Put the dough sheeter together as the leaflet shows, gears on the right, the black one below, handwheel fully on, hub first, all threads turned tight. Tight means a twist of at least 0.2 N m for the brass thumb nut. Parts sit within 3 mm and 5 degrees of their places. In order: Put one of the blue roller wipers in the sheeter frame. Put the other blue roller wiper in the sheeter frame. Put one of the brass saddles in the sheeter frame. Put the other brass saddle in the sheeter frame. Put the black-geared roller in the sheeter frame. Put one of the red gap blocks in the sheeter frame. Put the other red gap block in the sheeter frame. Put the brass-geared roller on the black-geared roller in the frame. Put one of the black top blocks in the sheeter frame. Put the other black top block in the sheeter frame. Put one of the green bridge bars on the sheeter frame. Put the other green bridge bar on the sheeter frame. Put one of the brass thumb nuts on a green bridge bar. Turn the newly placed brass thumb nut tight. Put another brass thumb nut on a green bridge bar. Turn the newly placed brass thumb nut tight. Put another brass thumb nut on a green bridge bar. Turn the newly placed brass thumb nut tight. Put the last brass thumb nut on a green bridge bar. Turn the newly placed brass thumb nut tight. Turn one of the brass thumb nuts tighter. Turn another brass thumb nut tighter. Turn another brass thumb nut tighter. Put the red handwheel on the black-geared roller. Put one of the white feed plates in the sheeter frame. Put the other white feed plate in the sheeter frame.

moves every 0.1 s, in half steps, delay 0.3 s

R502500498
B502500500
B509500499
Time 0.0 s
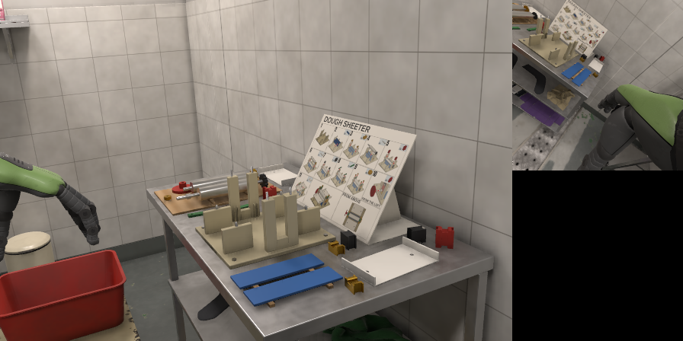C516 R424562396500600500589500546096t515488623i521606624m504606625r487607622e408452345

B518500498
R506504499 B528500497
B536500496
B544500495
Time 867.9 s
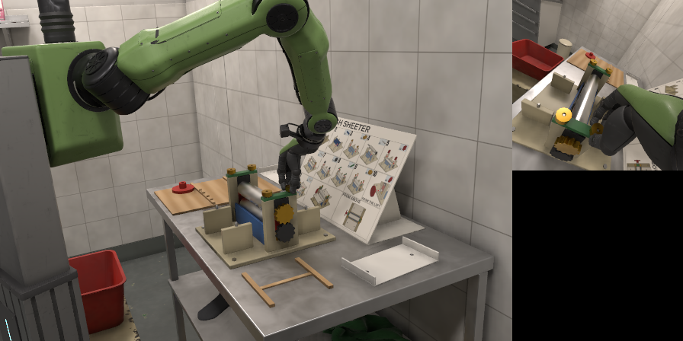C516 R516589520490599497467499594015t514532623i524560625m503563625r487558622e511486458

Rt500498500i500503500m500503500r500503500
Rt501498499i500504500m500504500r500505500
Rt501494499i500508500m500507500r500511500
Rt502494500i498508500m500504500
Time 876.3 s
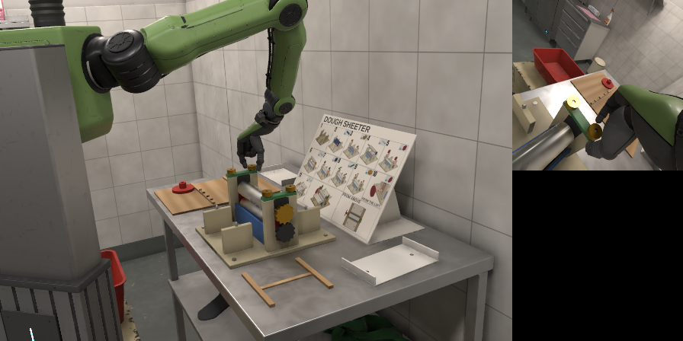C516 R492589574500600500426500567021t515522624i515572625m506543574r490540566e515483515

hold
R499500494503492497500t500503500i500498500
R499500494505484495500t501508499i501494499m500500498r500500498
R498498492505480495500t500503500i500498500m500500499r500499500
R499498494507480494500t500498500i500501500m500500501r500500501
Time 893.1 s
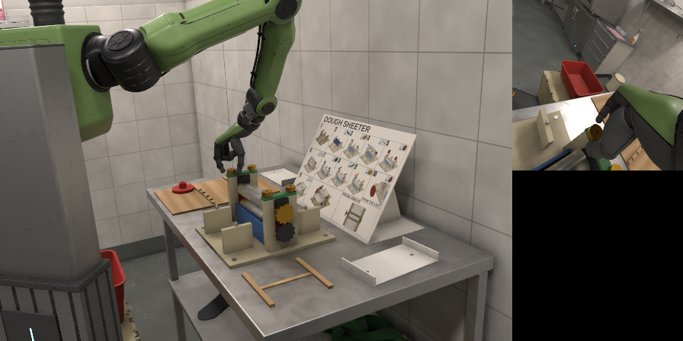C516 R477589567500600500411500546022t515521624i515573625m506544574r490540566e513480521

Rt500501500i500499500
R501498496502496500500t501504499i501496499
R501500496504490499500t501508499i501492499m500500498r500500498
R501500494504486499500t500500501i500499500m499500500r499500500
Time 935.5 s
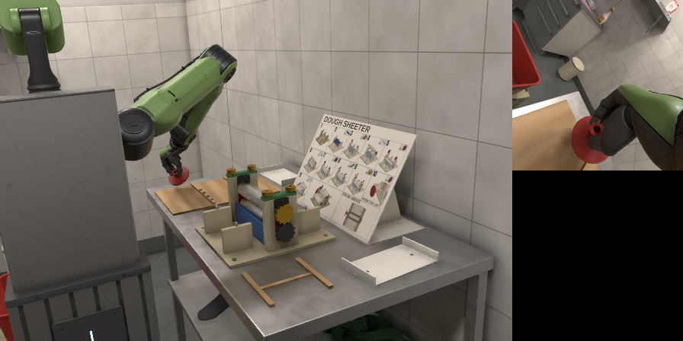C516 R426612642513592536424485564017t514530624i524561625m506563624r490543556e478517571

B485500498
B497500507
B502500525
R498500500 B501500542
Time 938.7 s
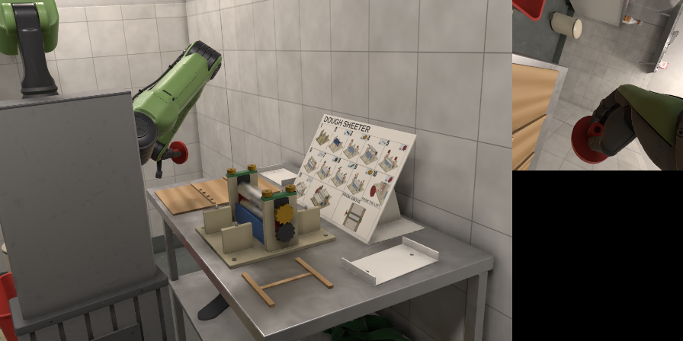C516 R426590630554530579418500557017t513530624i524561625m506563624r490543556e463514571

hold
Rt503517495i497489496m501493498
R502502500
hold
hold
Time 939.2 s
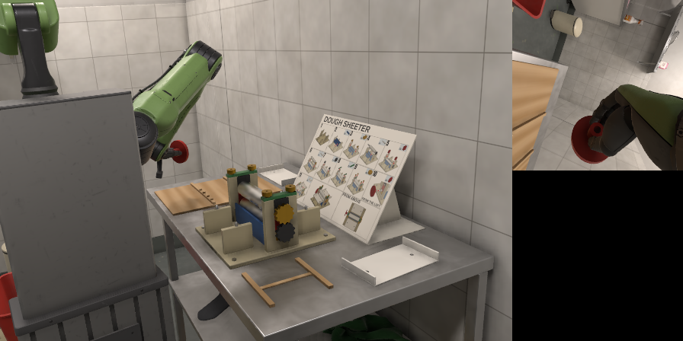C516 R426590630554530579418500557017t514530624i524561625m506563625r490543556e464514571

hold
hold
R502508498t502516496i498490497m500494498e498510500
R502524498e498524500
R503540497e497538503
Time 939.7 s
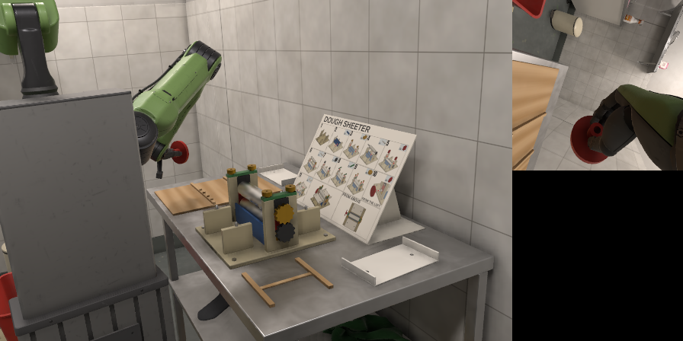C516 R426590630554530578418500557018t514529624i524561625m507563625r490543556e463514571

R503550497t502515496m500495498e489544506
R503554497t502513496i498491497e485546507
R502550498t502512497i498492497m500496498e491544504
R502544498e498544500
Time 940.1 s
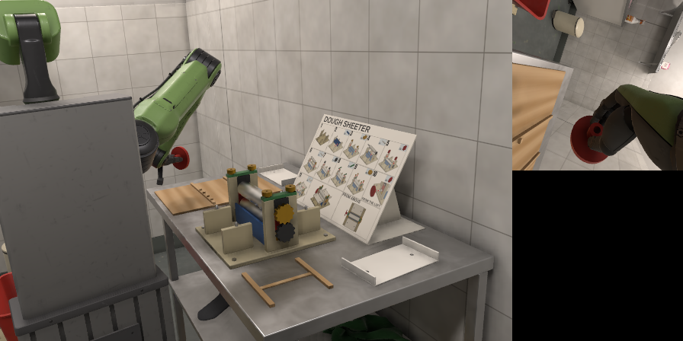C516 R426597630554530578418501557018t514529624i524561626m507563625r490543556e463519571

R503542497t501511497e502544500
R503534497t501513496e509542496
R502520498e513532493
R502506498t502515496i499491497m499495498
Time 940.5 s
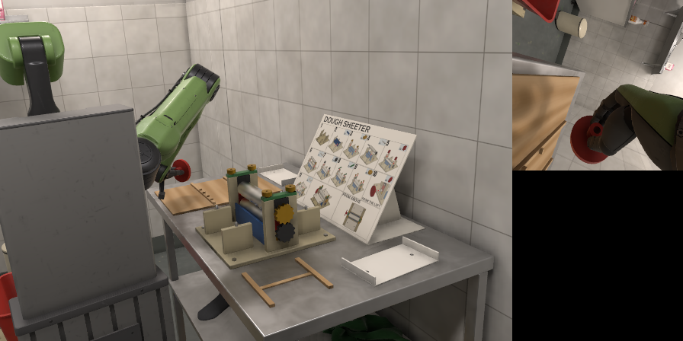C516 R426608630555530578418501557018t515529624i523561625m507563625r490543556e461529572

Rt502517495i499490497m499494498
hold
Rm500493497
Rt501516495
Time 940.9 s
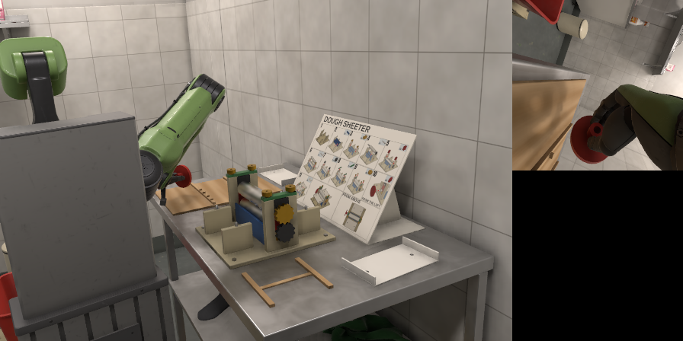C516 R426612630554530579418500557018t515530624i524561625m506563625r490543556e464536571

R503492497503500497500
R502478498507500494500
R500470498509500494500
R501470496509500496500t501515496m500494498
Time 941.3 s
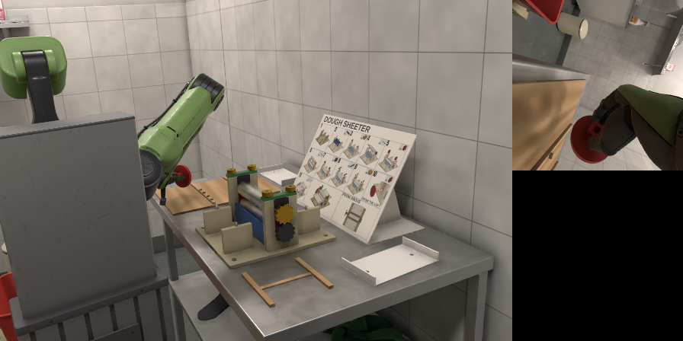C516 R426612630554530579418500557017t515530624i524561625m506563625r490543556e464536571

R501480496505500497500
R502492498
Rt501514496
Ri498491497m500495498
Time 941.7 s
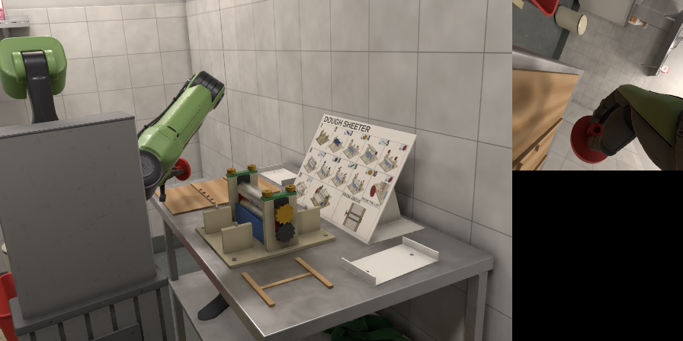C516 R426605630555523580418500557018t515530624i524561625m506563625r490543556e464534570

Rt501513496i498492497
R502502498
R502514498e495514503
R502532498t501514496i498491497e495530503
R503546497t501516495m500494497e491542504
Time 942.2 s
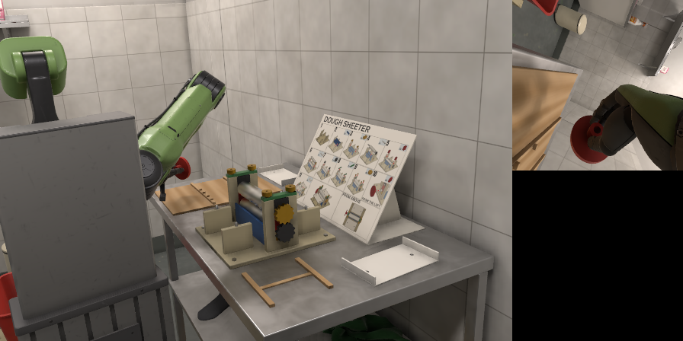C516 R426605630555523580418501557018t514529624i524561625m506563625r490543556e464534570

R504548499502500500500i498490497e489542506
R502544498t502517495e495544503
R502534498m500493497e509542496
R503518497e513528493
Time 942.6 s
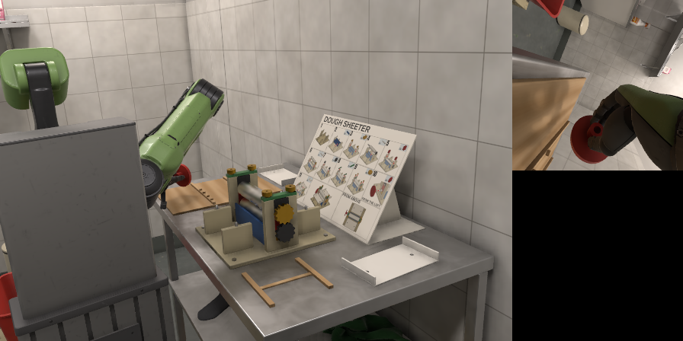C516 R426614630556522580418501557018t514530624i524561625m506563625r490543556e462541571

hold
hold
hold
hold
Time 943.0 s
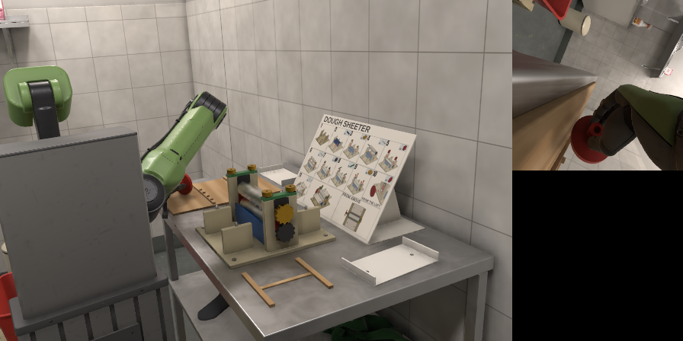C516 R426619630556522580418500557017t514530624i524561625m507563625r490543556e464548570

Rt501515496i498491497m500494498
Rt501507498i499496499m500497499
Rt500499500i500501500m500501500
Rt500498500i500502500m500502500
Rt500497500i500503500m500503500
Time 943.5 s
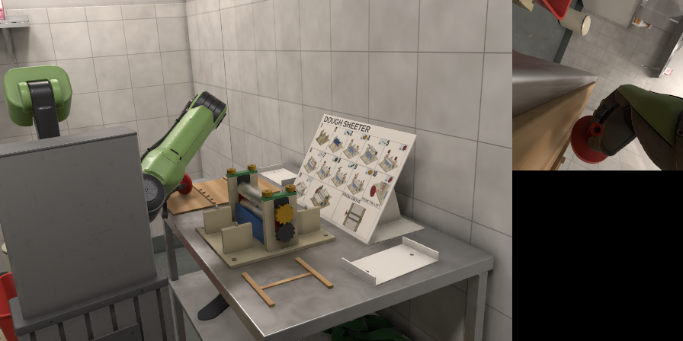C516 R426619630556522580418500557018t514530624i524561625m507563625r490543556e464548570

hold
hold
Rt500501500i500502500r500500501
Rt500501500i500502500r500499505
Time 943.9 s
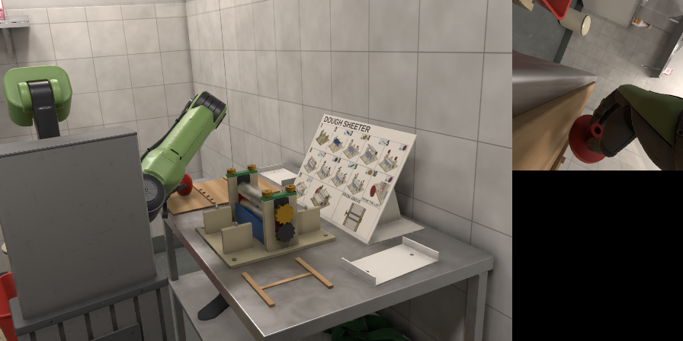C516 R426619630556522580418500557024t514526624i524564625m507566625r490543556e464548570

Ri500502500m500501500
Rr500499505
Rr500499505
Rr500499505
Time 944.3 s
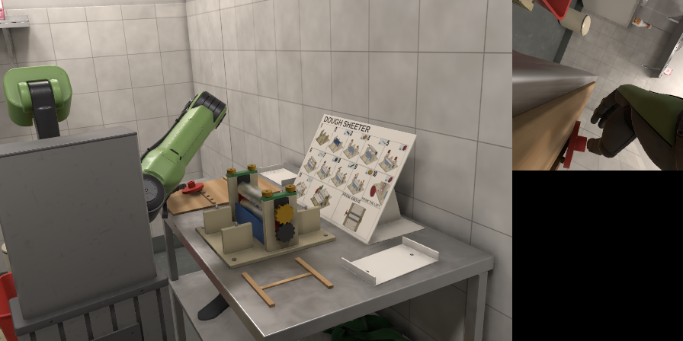C516 R426619630556522580418500557025t514526624i524566626m507566625r490543557e464548570

Rt501500500
R502496498r500499502e498494500
R502484498e498484500
R502470498e498470500
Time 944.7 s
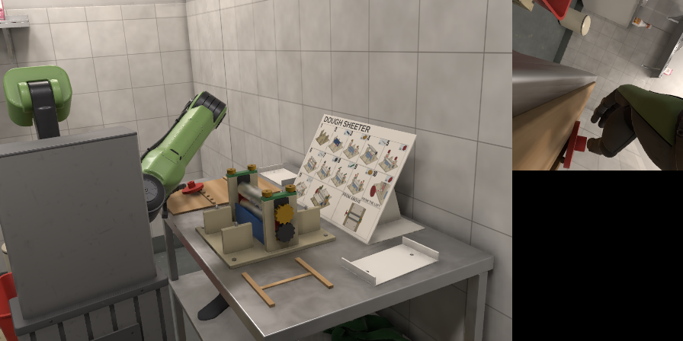C516 R426619630556522580418501557026t514527624i524567626m507567625r490541564e464548570

R502458498e504462499
R502450498e509458496
R502452498e505458497
R500454498e500458500
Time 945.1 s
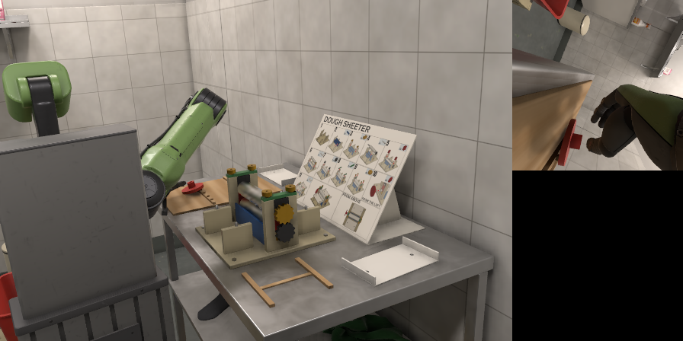C516 R426614630555522580418500557026t515527624i524567626m507567625r490540566e465542569

R500458498e498458500
R500460498e497458503
R502460498e498460500
R502460500e497460503
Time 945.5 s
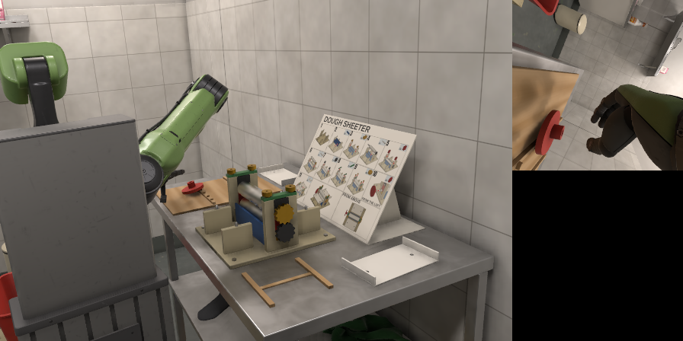C516 R426603630555522581417500556026t515527624i524567626m507567625r490540566e466533568

R502458498e498458500
R502458498e496458501
R502460498e495458503
R500470498e484458510
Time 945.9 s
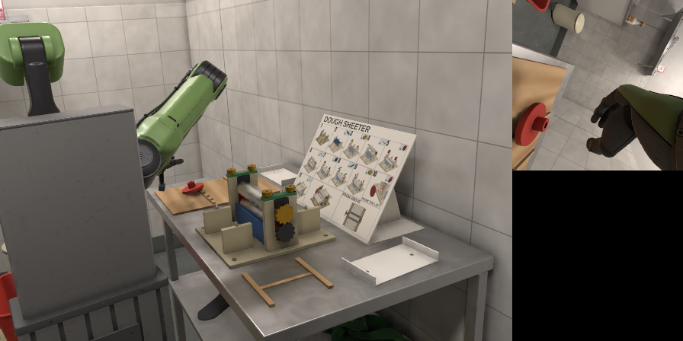C516 R426595630555522580417500556026t515527624i524567626m507567625r490540566e466524568

R500484498e484472510
Re491490504
R504500499
hold
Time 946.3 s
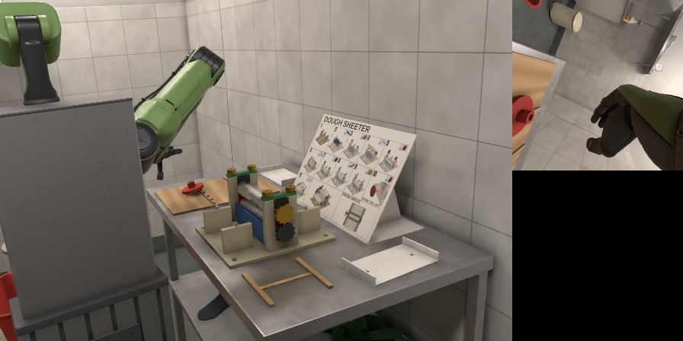C516 R426587630555522580418500557026t515527624i524567626m507567625r490540566e465517569

hold
hold
R498510509493498506500t500492500i500508500m500508500
R494524522486496513500
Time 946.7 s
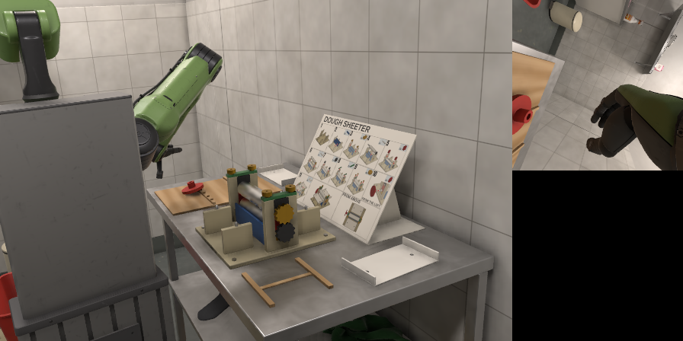C516 R426587630556522580418500557026t515527624i524567626m507567625r490540566e464516570

R490534531482494520500
R485540536478494523500
R486538538476494523500
R487536535474494522500
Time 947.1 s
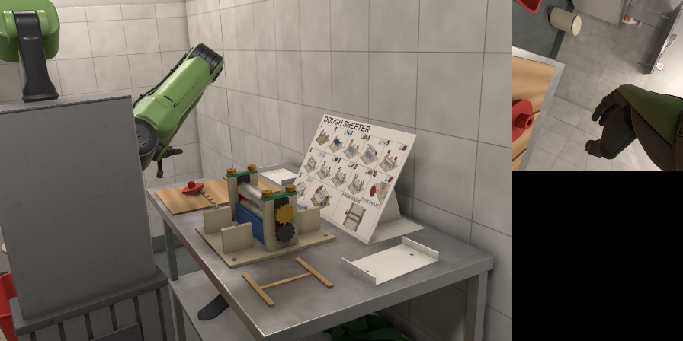C516 R425590633553528580417499556037t515521624i524573626m507573625r490540566e465516570

R492532528472494522500
R493528526472496522500
R495524524472498522500
R497522523472500522500
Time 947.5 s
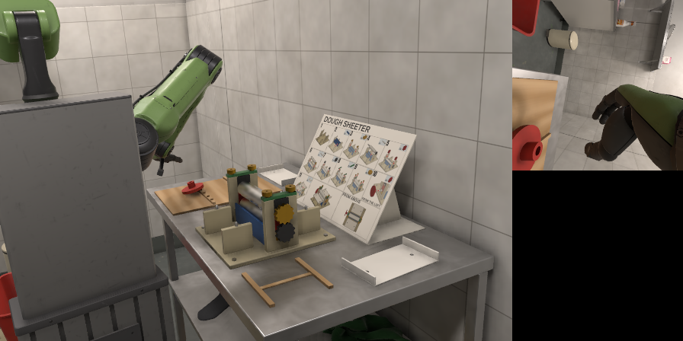C516 R422599641543550575415494552041t515519624i524575626m507575625r490540566e464517571

R500520520472500520500
R504516518472500520500
R505512515471502518500
R508510510471504518500
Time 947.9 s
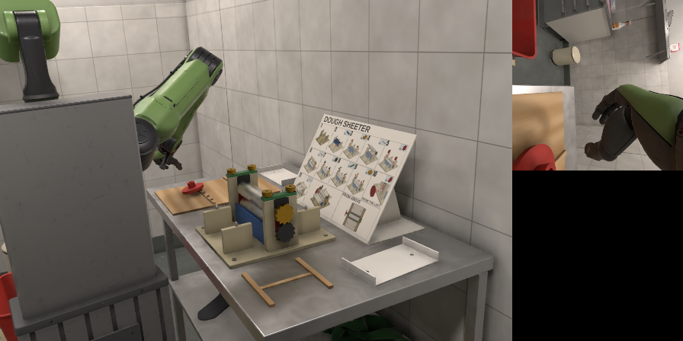C516 R420607647529573561416490553041t515519624i524575626m507575625r490540566e463519571

R510508508471504516500
R513506505468504515500
R516504501468506515500
R518502496470506513500
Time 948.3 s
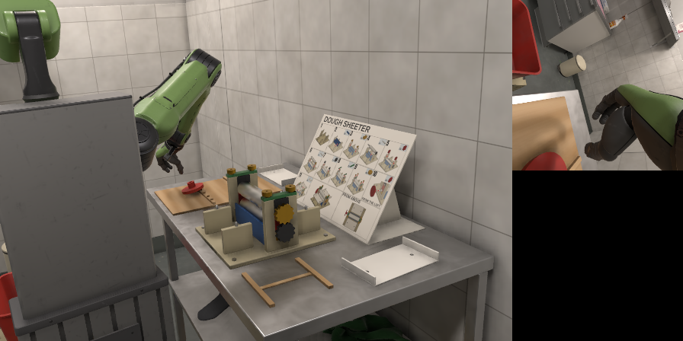C516 R421611650519588543418490556041t515519624i524575626m507575625r490540566e463520573

R519498494470506513500
R523496491468506511500
R524496487467508509500
R525496484467508509500
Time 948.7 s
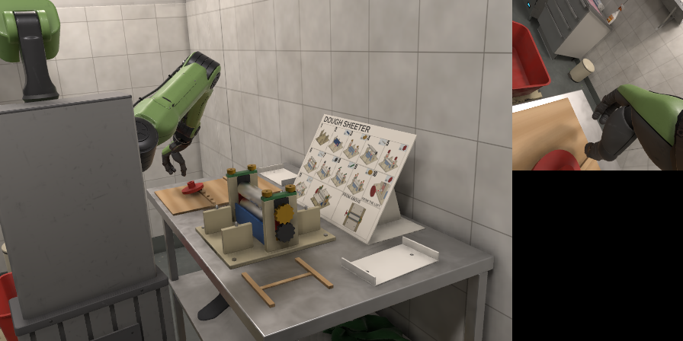C516 R424612650511597523421494561041t515519624i524575626m507575625r490540566e462521573

R528496480469508507500
R530498477468508505500
R528498478472510504500
R524500479476508503500
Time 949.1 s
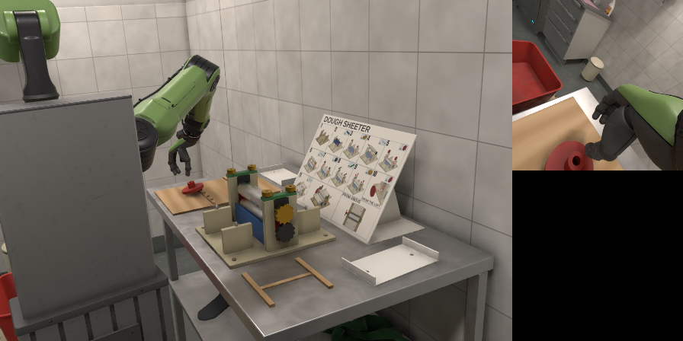C516 R429612647503600495425505566041t515519624i524575626m507575625r490540566e461524575

R520502479482506502500
R515502485488504502500
R508500490494502501500
hold
